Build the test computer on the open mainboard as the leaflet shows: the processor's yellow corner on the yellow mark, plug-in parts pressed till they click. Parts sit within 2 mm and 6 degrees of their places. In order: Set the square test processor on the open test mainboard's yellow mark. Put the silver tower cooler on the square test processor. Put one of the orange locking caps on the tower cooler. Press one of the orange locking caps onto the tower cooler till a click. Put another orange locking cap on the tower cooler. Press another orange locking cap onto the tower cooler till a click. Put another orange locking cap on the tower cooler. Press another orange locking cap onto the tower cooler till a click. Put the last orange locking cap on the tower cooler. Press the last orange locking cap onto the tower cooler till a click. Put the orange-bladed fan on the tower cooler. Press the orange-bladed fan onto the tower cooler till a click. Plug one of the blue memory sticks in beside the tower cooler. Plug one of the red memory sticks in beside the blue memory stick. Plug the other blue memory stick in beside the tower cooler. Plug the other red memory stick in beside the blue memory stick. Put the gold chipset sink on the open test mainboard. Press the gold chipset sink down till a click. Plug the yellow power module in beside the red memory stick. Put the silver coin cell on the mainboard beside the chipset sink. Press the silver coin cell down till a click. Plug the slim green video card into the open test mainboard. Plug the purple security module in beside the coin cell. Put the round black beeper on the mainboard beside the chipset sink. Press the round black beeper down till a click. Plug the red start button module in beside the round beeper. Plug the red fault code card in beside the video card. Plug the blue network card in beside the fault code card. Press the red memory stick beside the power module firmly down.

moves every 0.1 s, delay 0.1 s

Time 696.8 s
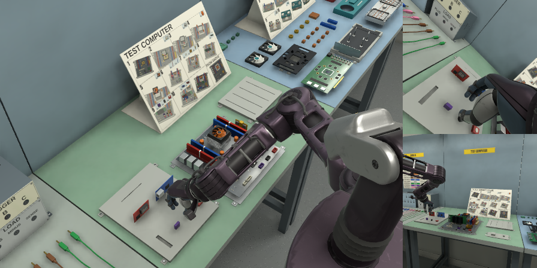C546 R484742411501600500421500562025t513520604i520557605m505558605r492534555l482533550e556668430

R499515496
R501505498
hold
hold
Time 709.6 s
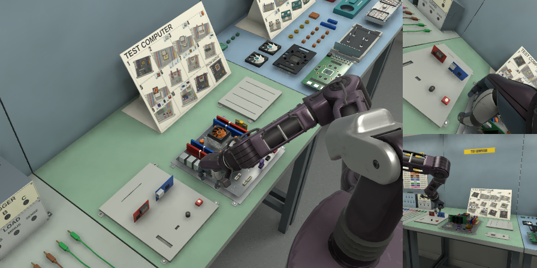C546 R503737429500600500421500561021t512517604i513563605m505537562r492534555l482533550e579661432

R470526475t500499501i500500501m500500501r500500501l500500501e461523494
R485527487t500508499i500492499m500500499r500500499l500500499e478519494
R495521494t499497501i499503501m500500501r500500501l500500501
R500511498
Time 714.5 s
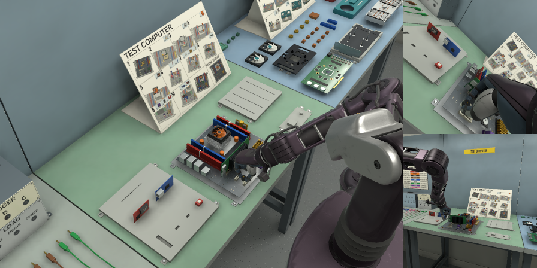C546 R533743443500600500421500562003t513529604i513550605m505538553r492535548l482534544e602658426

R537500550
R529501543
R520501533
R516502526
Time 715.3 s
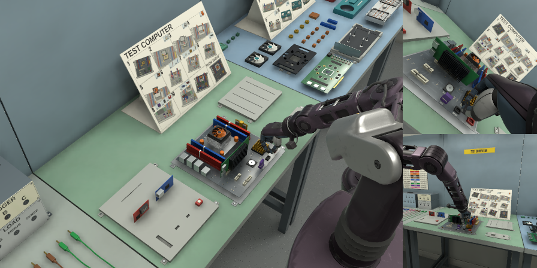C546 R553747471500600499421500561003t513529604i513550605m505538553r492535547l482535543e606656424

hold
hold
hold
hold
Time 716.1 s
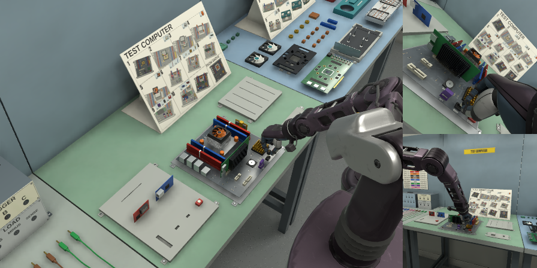C546 R553750472500600500423500564003t513529604i513550605m505538553r492535547l482535543e603657425

R499505497
R499504498
R499503498
R499502498
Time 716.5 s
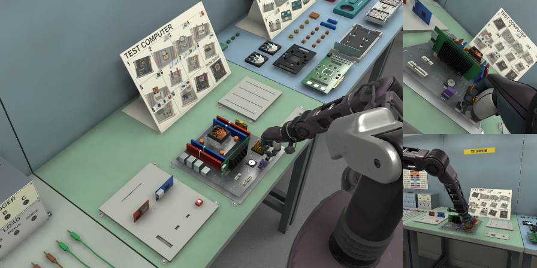C546 R553752472500600500423500564002t513529604i513550605m505538553r492535547l482535543e602657426

hold
R499501498
hold
hold
R500502498500501500500
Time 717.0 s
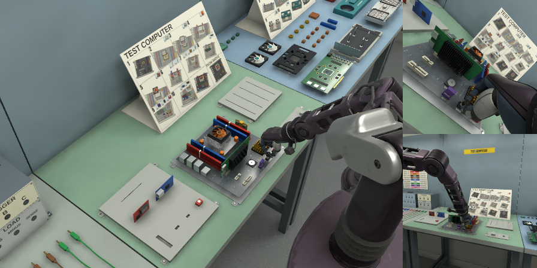C546 R553752471500600500423500564002t513529604i513550605m505538553r492535547l482535543e601658426

R500504498e501505499
R499504498
hold
Rt502510497i501491497r499501499
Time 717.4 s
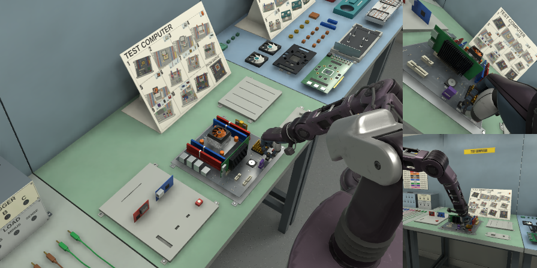C546 R554753471499600500423500564003t513529604i513550605m505538553r492535547l482535543e602659426

Rt502509497i501493498
Rt502511497i501491498
Rt501505499i501496499
Rt499500500i500499500r501499500
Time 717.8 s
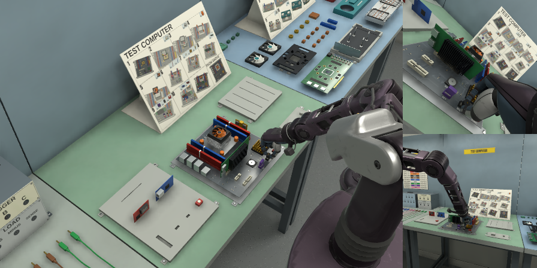C546 R553753471499600500423499564003t513529604i513550605m505538553r491536547l482535543e601659426

Rt500498500i500502500
Rt500496500i500504500
hold
Ri500502500m500500501r500500501
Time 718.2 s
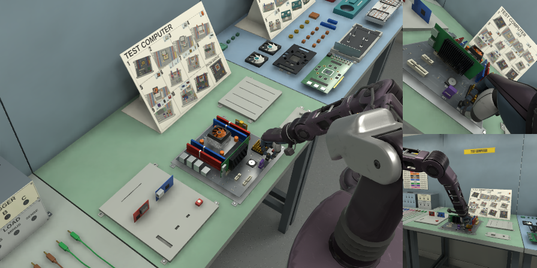C546 R553753472499600500423500564005t513527605i513552605m505538553r492535547l482535543e601659426

Rm500499504l500499501
Rt500499500m500499506r499499505l500498505
R499497497i499501500m500498504r499499504l500499504
R498492498m500498504
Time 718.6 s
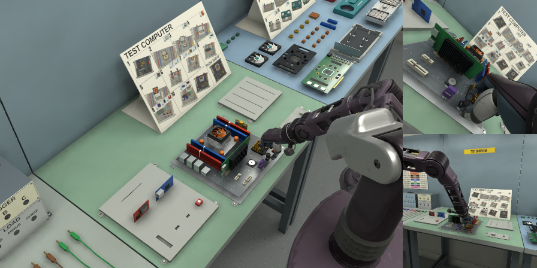C546 R553754472500600500423500564009t513524605i513554605m506537556r492535549l482534544e601659426

R498489498m500499503r500499503l500500501
R499490497l500500501
R499493497
Rm500501501r500500502l501500501
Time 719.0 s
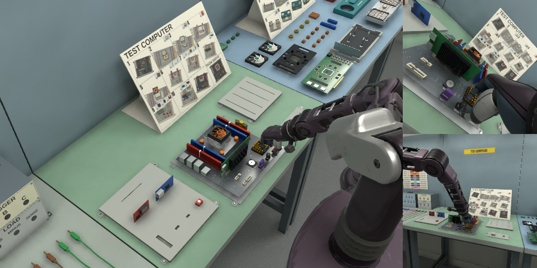C546 R553750472500600500423500564009t513523605i512555605m506535560r492533553l481533547e603658425

Rl501500501
Rm500501501l500500501
Rm500501501l500500501
Rl500500501
hold
Rt500505500i501495500
hold
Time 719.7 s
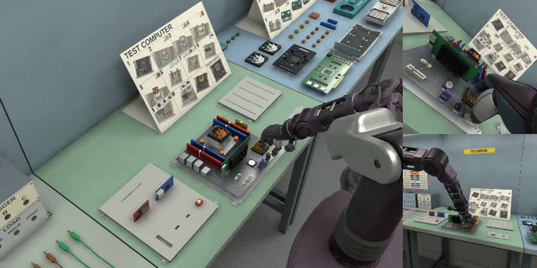C546 R553750472500600500423500564010t513523605i512556605m506536562r492533555l482533549e604657425

Rt500505500i501495500
Rt499505500i500495500
Rt499505500i500495500
Rt500505500i501495500
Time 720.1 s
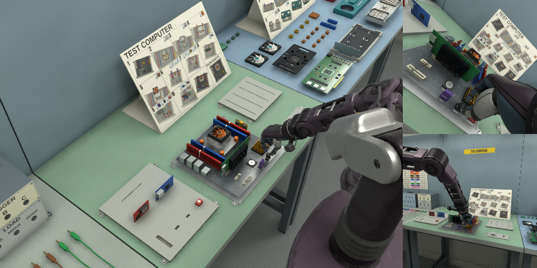C546 R553750472500600500423500564002t513529605i513550606m506537562r492533555l482533549e604657425

Rt500505500i501494500
hold
R499501497t501506498i501493498
R499504497t501513495i502487495m500500498r500501498l501500498
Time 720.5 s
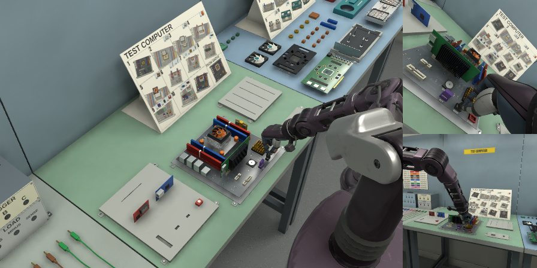C546 R553750472500600500423500564000t512534605i514545606m506537562r492533555l482533549e604657425

R499506498t501513495i502487495m500500497r500500497
R499506498t500505498i500495498
R499509498t501509497i501492497m500500497r500500498l500500498
R500512499r500501498
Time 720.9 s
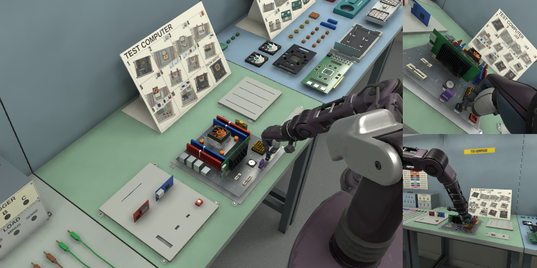C546 R553750471499600501424499565000t512535604i514543605m506537559r492534553l482533548e603658425

R501514499t502510497i502491497
R501516499t502512496i502491496m500500499
R501517499t502513496i502489496m500500499r500501499l500501499
Rt502514495i502488495m500500498
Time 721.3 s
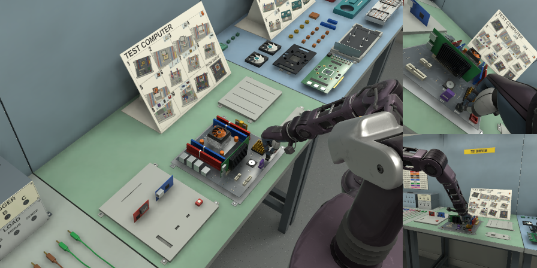C546 R553751472498600502424498565000t512534605i515542605m506537557r492534551l482533546e602659426

Rt502515494i502487494r500501498l500501499
Rt502516494i501485493l500500499
Rt502516493i498484492m500501499l500500499
R502515502i502483492m500501499r500500499l500500499
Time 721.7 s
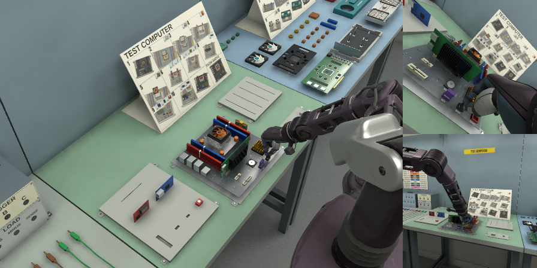C546 R553751471498600501424498565000t509534604i515543606m506537555r492535549l482534545e601659426

R502509502t506510496i502491496m500500501r500500501l501500501
R502502500t504496499i499506499m500499504r500498503l501499503
R501498500t503486500i498516500m500499507r500499506l500499503
R500493499t503484501i497517500r500499505
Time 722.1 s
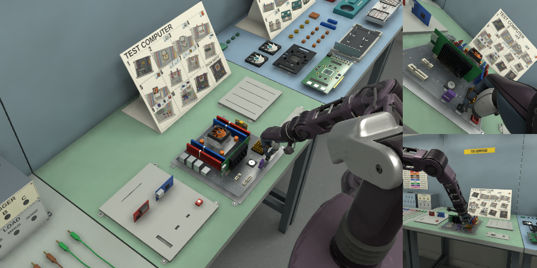C546 R553751471499600501424499564000t509534604i516543605m506537555r492535549l482534545e602658426

R494484494t501484501i497515500l500500501
R488475489t501493500i499505500r500500502l500500501
R481471483t500499500l500500501
R477470481l500500501
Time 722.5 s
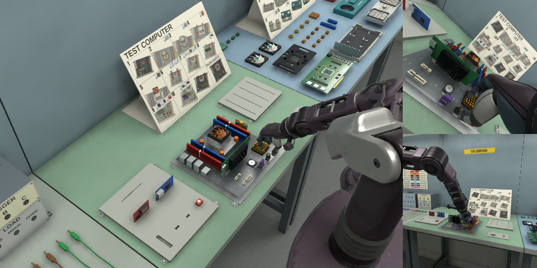C546 R551746470500600500424500564018t513517604i512561605m506536562r492534555l482533548e606656424

R478475483500499500500i500499500l501499502
R483481486t500501500
R490490492l500500501
R496496496
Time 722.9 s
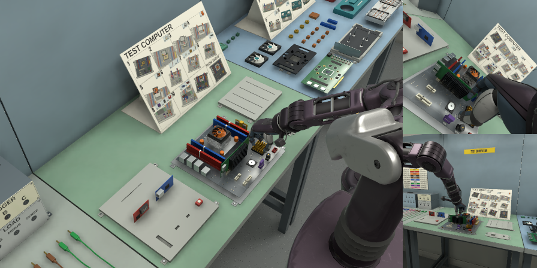C546 R543735464500600501423500564017t513519605i513560605m506536562r492534556l482532550e610654422

hold
hold
hold
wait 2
R499501498
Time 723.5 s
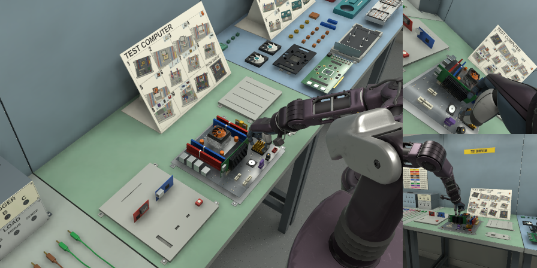C546 R542734463500600500423500564017t513519605i513560605m506536562r492534556l482533550e610654422

hold
hold
R499500499
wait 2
Rt500499500i500501500m499500501
Rt500493501i501509501m499501510
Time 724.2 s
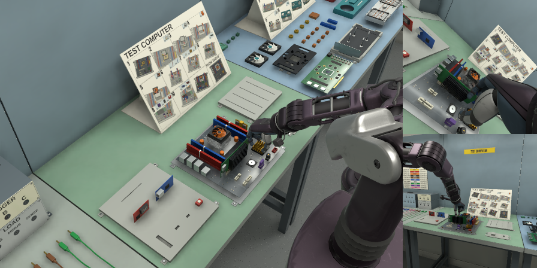C546 R542734463500600500423500564017t513519605i513560605m506536562r492534556l482533550e610654422

Rt500483502i503518502m498512530
Rt500475500i505522501m498531540
Rt500478497i505519498m500549532
Rt500486497i505512497m502543515
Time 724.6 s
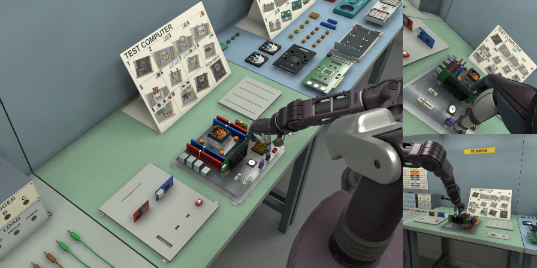C546 R542734463500600500423500564055t513499606i516581607m503554598r492534556l482533550e610654422

Rm502526502
hold
hold
hold
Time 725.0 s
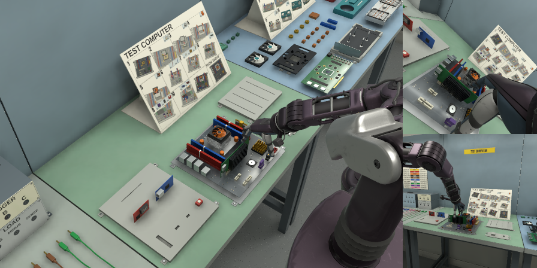C546 R542734463500600500423500564081t513489603i520588605m505589605r492534556l482533550e610654422

R488501490t500512501i500488500m500488500
R476503481
R463504472t500514501i500489500m500488500
R456504466500499500500t500512500i500489500m500488500
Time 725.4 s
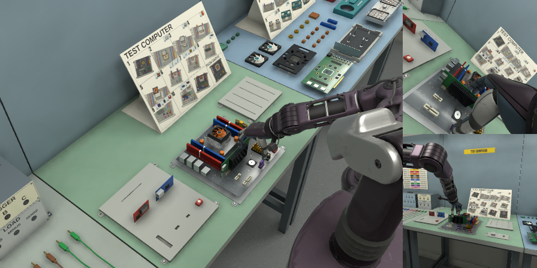C546 R536735458500600500423500564065t513500604i520576605m505579605r492534556l482533550e608654423

R452505463t500513500i500487500m500488500
R451505462500499500500t500513500i500488500m500488500
R450506461t500504500i500497500m500495500
R452507463500499500500t500505499i500499499m500497499r500500499
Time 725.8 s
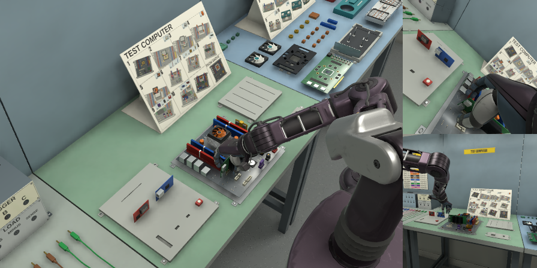C546 R518737445500600500422500563040t513513605i520564605m505567605r492534556l482533550e595659428

R456512466t500502500i500496500m500496500
R464519471500499500500t500503500m500495500
R477523482i500499500m500499500
R490524491t501510498i499496499m500496499r500500499l501500499e483513498
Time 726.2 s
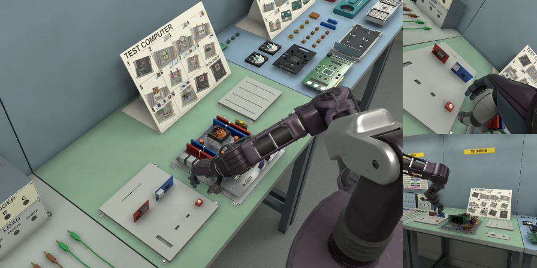C546 R499744430500600500422500562031t513517604i520560605m505561605r492534555l482533550e578668430

R498515497t500503500i500498500m500499500r500500501l501500500
Rt500508498i500495499m500495499r500500499l500500499
R500500499t499497501i500501501m500501501r500500501l500500501
hold
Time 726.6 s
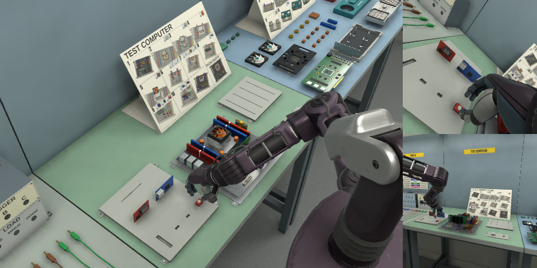C546 R498749429500600500421500562023t513522604i520558605m505559605r492534555l482533549e573671430

Rt500495501m500502501
Ri500501500
hold
R501499499
hold
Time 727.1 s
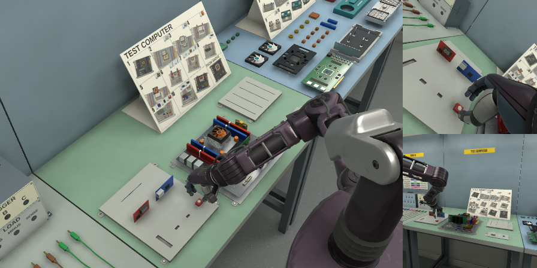C546 R498749429500600500421500562028t513519604i520559605m505560605r492534556l482533550e573672430

hold
R500499500
hold
hold
R500508499
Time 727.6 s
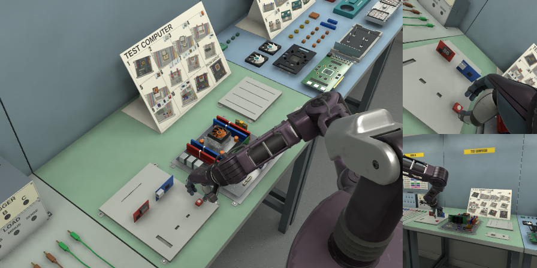C546 R498749429500600500421500562028t513519604i520559605m505560605r492534556l482533550e574671430

R500517499500499500500
R500519498
R500515499
R500508499
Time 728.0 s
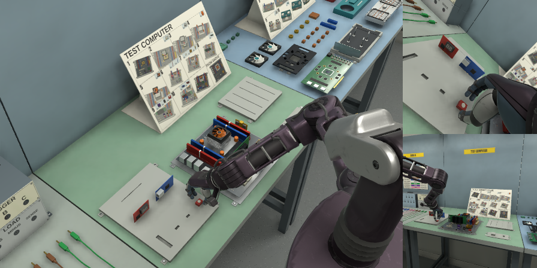C546 R498754429500600500421500561028t513519604i520559605m505560605r492534556l482533550e573674429

hold
hold
Rt500505500i500495500m500495500
hold
Rt500505500i500494500m500495500
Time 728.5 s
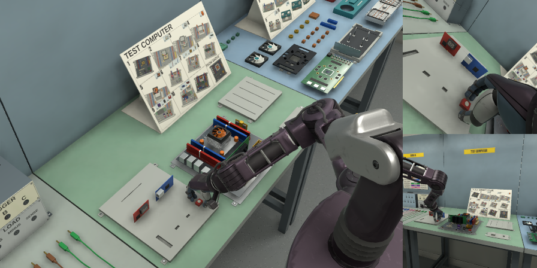C546 R498756429500600500421500561026t513520604i520559605m505559605r492534556l482533550e572676429

Rt500504500i500494500m500494500
Rt500504500i500494500m500495500
Rt500504500i500494500m500494500
Rt500499500i500497500m500494500
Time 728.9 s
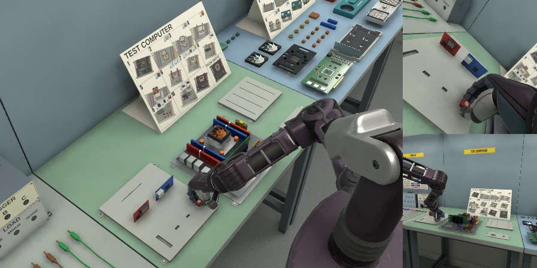C546 R498756429500600500421500561014t513525605i520551606m505552606r492534556l482533550e572676429

Rt500505499i500497499m500497499
Rt501513496i499494497m500495497r500500498l500500498
Rt502521493i498491496m500493495
R500499498m499492495r500500497l501500498
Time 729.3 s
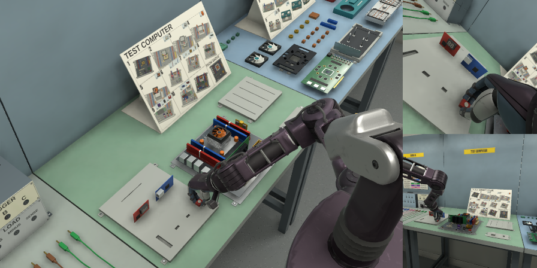C546 R498756430500600500421500561012t513525605i520549606m505549606r492534556l482533550e572675429

R500495498t502520493i498490497m499491496l501500498
R500488499i499489496r500500498
R501478501r500500498l500500498
R504468502r500500498l500500498
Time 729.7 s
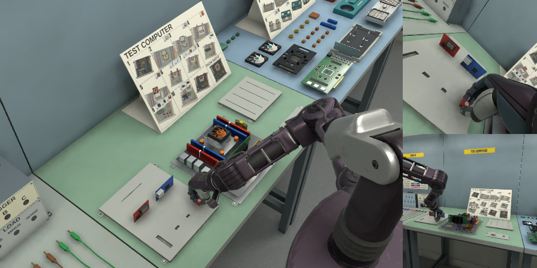C546 R498754429500600500421500561010t513527604i520549606m505550605r492534552l483533547e573674429

R513460509
R523456517r500500498l500500498e532469503
R534462527e541469499
R541473533e544474494
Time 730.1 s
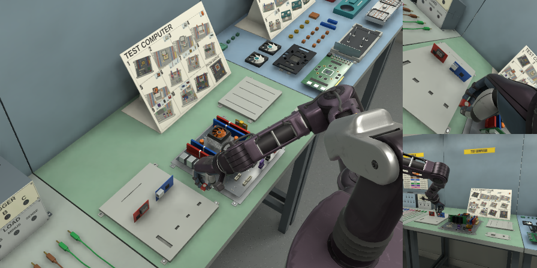C546 R503739434500600500421500561010t513527604i521549605m505550605r492534550l482533545e582665431

R546483536r500501498l500501499
R548490538
R548495539
R549498540
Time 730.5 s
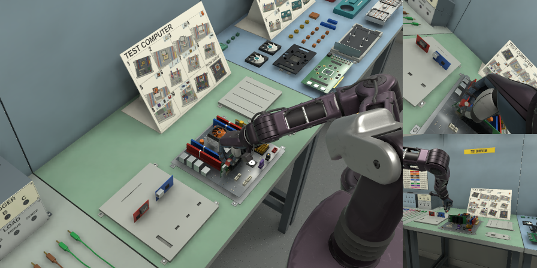C546 R522731449500600500421500561010t513527604i521549605m505550605r492534548l482534544e600656427

R549500539i497490496r499501499l500501499
R549503539
R546508537500501499500
R542513534
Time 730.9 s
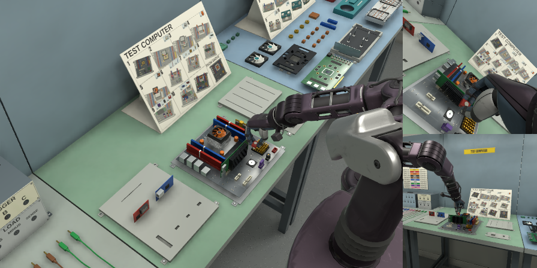C546 R540730463499600500421500561010t513527604i520549605m505549605r492535547l482535543e610653422

R535523528
R527532522
R516534514
R506530506
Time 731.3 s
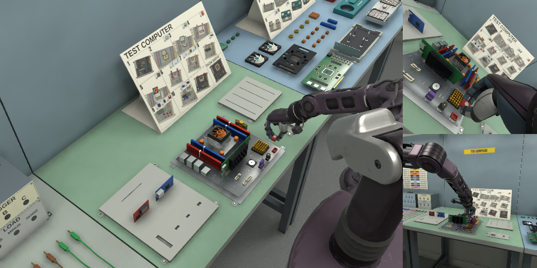C546 R557738477500600499422501562010t513527604i520549605m505549605r491535547l482535543e608655423

R501520500
hold
R499500498
hold
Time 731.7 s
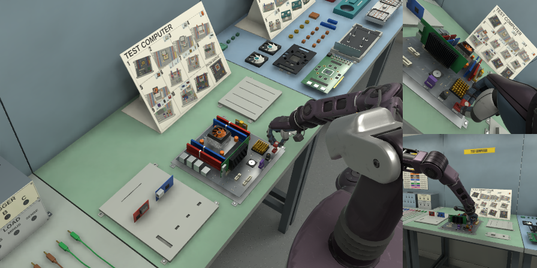C546 R560749480500600499422501562010t513527604i520549605m505549605r491535547l482535543e604660424

hold
hold
hold
R498498498
hold
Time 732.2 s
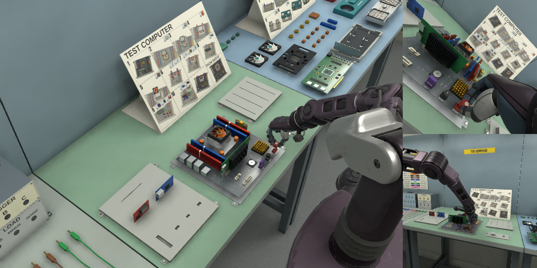C546 R560749480500600500422500562010t513527604i520549605m505549605r491535547l482535543e604660424

hold
hold
R498500499
R498502499500501500500
R498503499
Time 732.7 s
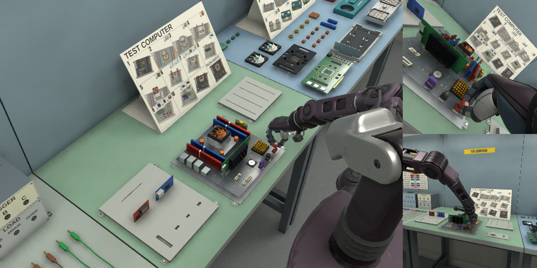C546 R560749480500600500421501562010t513527604i520549605m505549605r491535547l482535543e604660424

R499504499
R499504498
R499503498
R499503499
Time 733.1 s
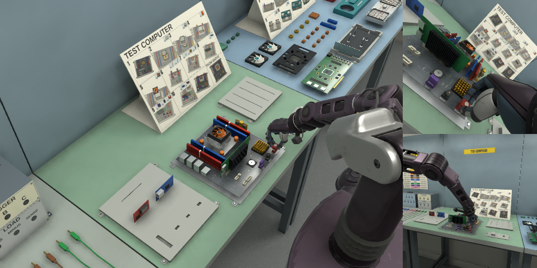C546 R559751480500600499422500563010t513527604i520549605m505549605r491535547l482535543e603662425

R499503499
R499502499
hold
hold
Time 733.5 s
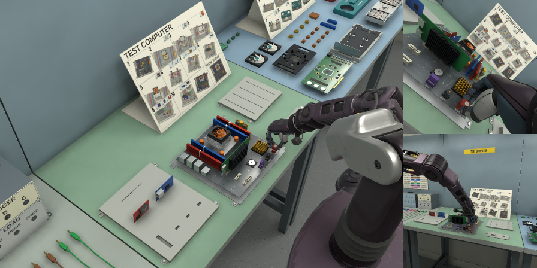C546 R559752480500600500422500563010t513527604i520549605m505549605r491535547l482535543e603663425

R499503498t503523490i498488495m500490495r500501500
R499505498t504528487i497486494m499487493
R499507498t504529486i497485494
R499508499
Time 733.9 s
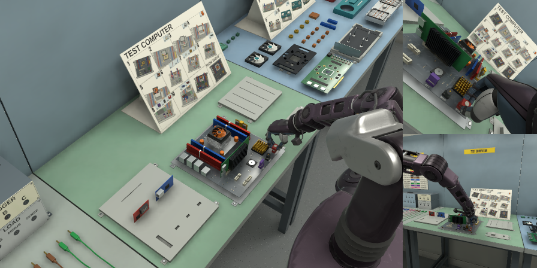C546 R559752480500600500422500563009t513527604i520549605m505549605r491536547l482535543e602663425

R500508499e500510498
R500509499
R500509499
hold
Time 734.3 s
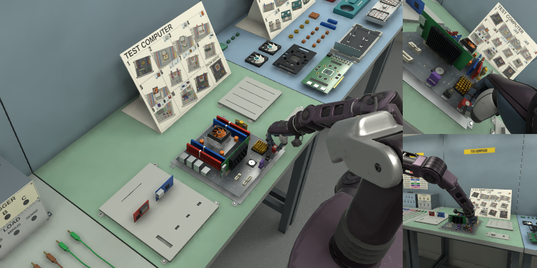C546 R559754480500600500422500563009t513528604i519549606m503549605r491536547l482535543e603665424

R499502499
R499499499
R499499499t503528487i498484493
R499499498
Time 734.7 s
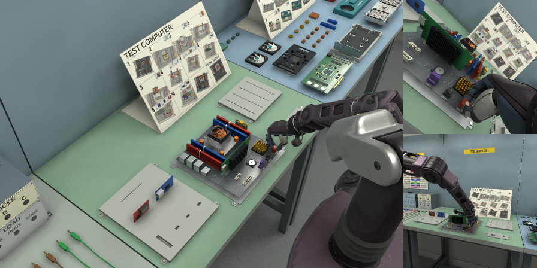C546 R559753480500600499422500563009t513528604i519549606m503549605r491536547l482535543e603665424

hold
hold
R499499499t502521491i498488495m501489495
Rt501508498i500496499m501496499
R499498499t500499500i500501500m500501500
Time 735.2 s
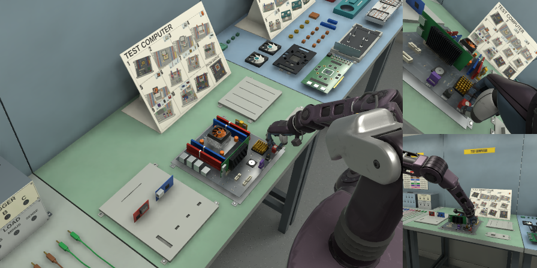C546 R559753480500600499422500563009t513527604i519549605m503549605r491536547l482535543e603664424

Rt500497500i500503500m499503500
Rt500496500i500505500m499505500
Rt500494500i500508500m500507500r500498502l500499503
Rt500496500i501506500m502505500r500497503
